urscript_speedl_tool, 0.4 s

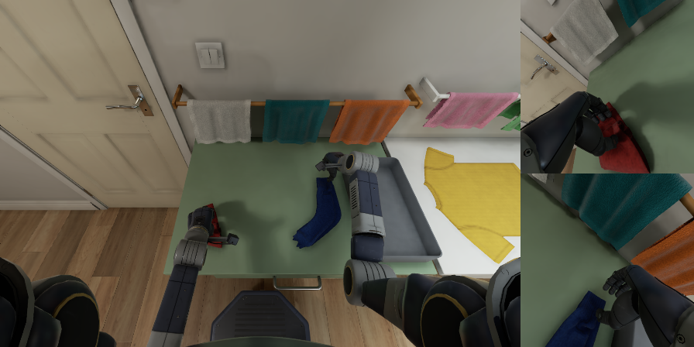R 261 682 474, 0 100 0, -5 0 100, 37, tips 15 21 124, 21 73 125, 4 73 125, -13 73 122, -28 76 109. L -174 719 284, -2 98 18, 14 18 -97, 35, tips 15 -22 124, 21 -72 125, 4 -72 125, -12 -72 122, -28 -74 109. Base. Head 0 55. Camera 1559, 0 82 57, 100 0 0

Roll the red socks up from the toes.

speedl(in_tool([0.000, 0.000, 0.000, 0.00, 0.00, 0.00]), a=5) # right
rq_move(156) # right
set_thumb([0.000, 0.000, 0.000]) # right
set_index([0.000, 0.000, 0.000]) # right
set_middle([0.000, 0.000, 0.000]) # right
set_ring([0.000, 0.000, 0.000]) # right
set_little([0.000, 0.000, 0.000]) # right
speedl(in_tool([0.001, 0.003, -0.026, 0.02, 0.00, -0.01]), a=5) # left
rq_move(142) # left
set_thumb([-0.001, 0.010, 0.000]) # left
set_index([0.000, -0.007, 0.000]) # left
set_middle([0.000, -0.007, 0.000]) # left
set_ring([0.000, -0.005, 0.000]) # left
set_little([0.000, -0.010, 0.000]) # left
set_base([0.000, 0.000, 0.000])
set_head([0.00, 0.00])
